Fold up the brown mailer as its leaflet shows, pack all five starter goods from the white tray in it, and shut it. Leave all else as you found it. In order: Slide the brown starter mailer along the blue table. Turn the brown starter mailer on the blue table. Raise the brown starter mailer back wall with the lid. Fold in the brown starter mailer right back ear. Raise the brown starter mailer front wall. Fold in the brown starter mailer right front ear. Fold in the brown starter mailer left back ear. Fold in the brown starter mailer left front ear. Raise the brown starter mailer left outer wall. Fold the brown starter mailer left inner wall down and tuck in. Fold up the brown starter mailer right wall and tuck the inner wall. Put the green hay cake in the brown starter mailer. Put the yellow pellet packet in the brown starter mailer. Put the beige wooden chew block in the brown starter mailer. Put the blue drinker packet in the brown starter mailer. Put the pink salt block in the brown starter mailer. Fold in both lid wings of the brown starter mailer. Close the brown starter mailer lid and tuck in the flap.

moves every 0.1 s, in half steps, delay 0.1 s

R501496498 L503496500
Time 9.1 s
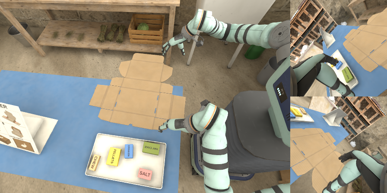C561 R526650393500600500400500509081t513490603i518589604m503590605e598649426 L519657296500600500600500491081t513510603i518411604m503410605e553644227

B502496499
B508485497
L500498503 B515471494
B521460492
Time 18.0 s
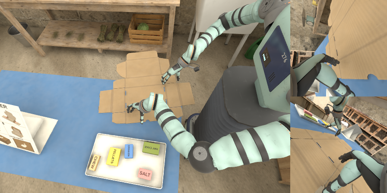C561 R526697382479596482409474467081t513490603i518589604m503589605e609654449 L469694324470584455570487430081t513511603i518413605m504411606e536628272

R501522496 L398512476482496524500
R501506498 L424514481486498519500
L461516489490500513500
L494520495
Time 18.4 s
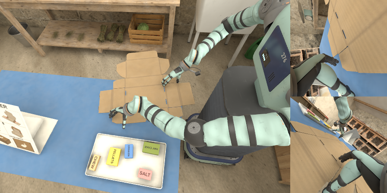C561 R526701382476596483410471466081t513490603i518589604m504589605e610655448 L448697320460573444574489433081t513511603i518411604m504411606e537630290

L504512498
hold
hold
hold
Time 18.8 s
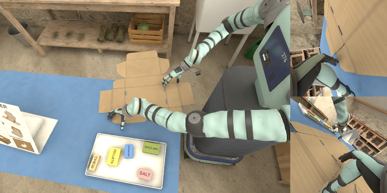C561 R526701382476596483410471466081t513490603i518589604m504589605e610655448 L448699320459572444573490433081t513511603i518411604m504411606e538631293

hold
R498498496 L514498495501496498500
R495498496 L526498492502492497500
R499496504 L536496485502484491500e493496462
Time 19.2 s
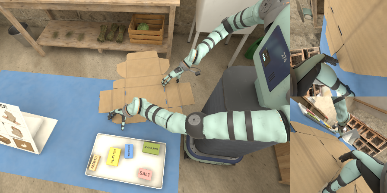C561 R525701382476595483410471466081t513490603i518589604m504589605e610655448 L450700319461573443575490435081t513511603i517410604m504411606e538631289

R502496514 L542494477502478487500e495494464
R503496520500502500500 L543492475502478487500
R502498521 L542492477502482487500
R503498520 L541494478502484487500
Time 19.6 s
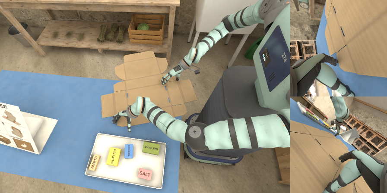C561 R525701386476596483410471467081t513489603i518589604m504589605e611653450 L459699314477577440583483447081t513511603i517410604m504411606e537631280

R502496521502502501500 L541494478504482488500
R499496529 L559492471506482485500i501501500
R497498538500504500500t500501500 L576492464507482480500
R497498545 L586492464508488483500e515502429
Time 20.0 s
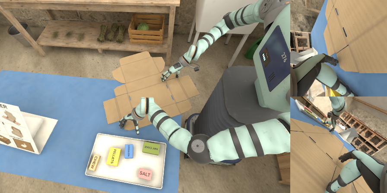C561 R525701393475595484410471468081t512489603i518589604m504589605e612650454 L472698308494581441587476457081t513511603i517413605m504411606e539632268

R495498546500504500500t501502501 L588494468508496486500e519498427
R494498545500506500500 L585494473507504488500
R493498540500506500500t500501500 L575496479507510488500i500496499
R495496524t499500500 L547498487505508494500
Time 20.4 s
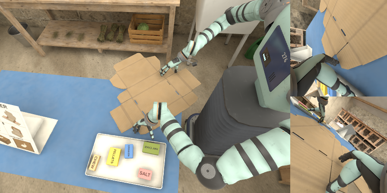C561 R523701402475595484409471472081t513490603i518589604m504589605e613646457 L490697303499584446584471454081t513511603i518414605m504411606e544631253

Rt500499500 L516498495502504497500
R500498500t500499500
hold
hold
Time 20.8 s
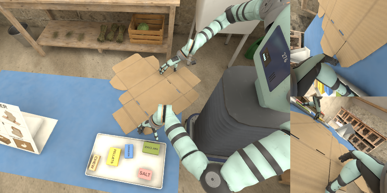C561 R523701403475595484408471472081t513489603i518589604m504589605e613645458 L492697302500585447583470452081t513511603i517412604m504411606e545631251

hold
hold
R502498497 L500500500
Li501498499
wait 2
R498498516500504500500 L529498494502510497500
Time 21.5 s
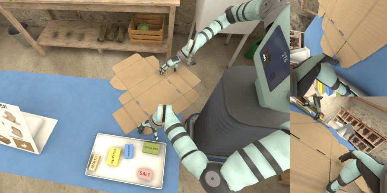C561 R523701403475596484408471472081t513489603i518589604m504589605e613646458 L492697302500585447583471452081t513511603i517413605m504411606e545631251

R495496531500506500500 L559498491504520495500i501496499
R492496541500508500500 L581496488503530492500
R487496548502510501500 L596496489504538491500i502496499
R484496545502510501500 L603498492504540491500
